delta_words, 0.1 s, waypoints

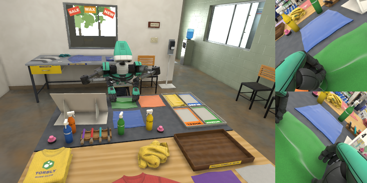R -213 765 1470, 5 100 -2, 36 -3 -93, 49, tips 15 15 124, 21 79 126, 4 79 126, -12 79 122, -28 82 110. L -19 777 1487, -12 99 -3, -12 1 99, 0, tips 18 -53 120, 20 -59 127, 5 -44 120, -13 -48 121, -28 -50 109. Base. Camera 806, 2 41 91, 100 -4 0

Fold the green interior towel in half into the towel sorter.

R away 1 tipleft 1 open 7t500495500i500505500m500504500r500505500l500504499 L down 1 tipaway 0t503474482i499528487m500500500r500498500l500499500 B500500499
